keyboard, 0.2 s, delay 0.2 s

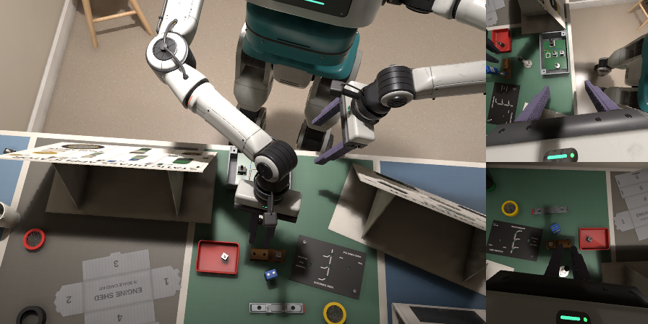R 36 938 184, -9 93 -36, -97 0 23, 22. L 180 894 407, -37 93 0, 1 0 100, 90. Base. Camera 1023, 0 93 37, 100 0 0

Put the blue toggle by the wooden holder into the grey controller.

R> d13 r1 w5 q3
